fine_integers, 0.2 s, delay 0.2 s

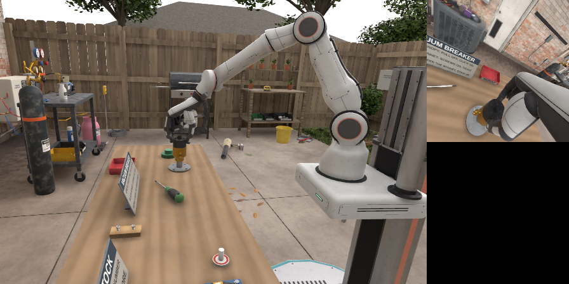R 651 -284 138, 0 0 -100, 98 -20 -1, 32, tips 22 29 177, 20 101 177, 9 64 89, -14 61 79, -31 60 72. Camera 614 845 460, -10 -95 -28, -100 9 4
65148,-28439,13848,-24296,-19814,7,3245,2186,2907,17653,2020,10142,17739,927,6422,8918,-1419,6091,7949,-3137,5955,7210

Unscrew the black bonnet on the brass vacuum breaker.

65229,-28731,13945,-22376,-22000,-91,1932,2192,3315,17605,2134,9759,17696,928,6370,8904,-1432,6089,7955,-3085,5954,7213
